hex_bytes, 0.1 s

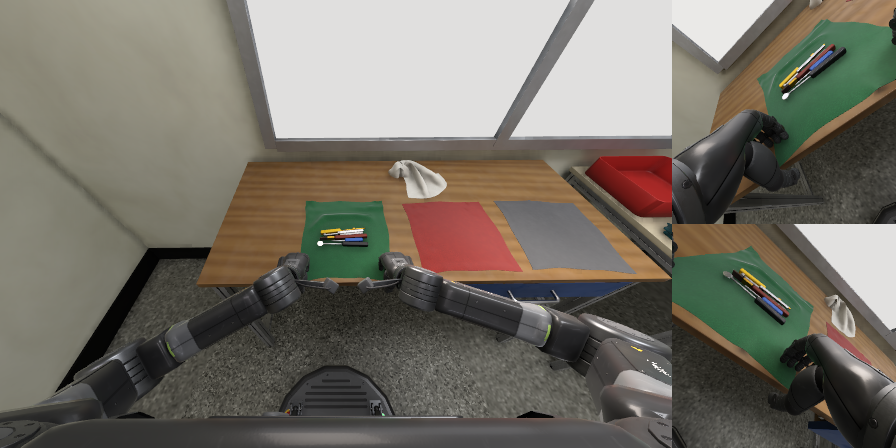R 142 593 308, 0 100 7, -4 -7 100, 51, tips 15 14 124, 21 80 125, 4 80 125, -13 80 122, -28 82 109. L -94 592 305, 0 100 7, -3 7 -100, 50, tips 15 -14 124, 21 -78 125, 4 -80 126, -13 -79 122, -27 -82 109. Base. Head 0 49. Camera 1445, 0 76 66, 100 0 0

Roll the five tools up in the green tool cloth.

8087EA81776A8167FC7A680080080080080080080080080080080080080080080080782A81789A7FD7FB7C2800800800800800800800800800800800800800800800800800800800800
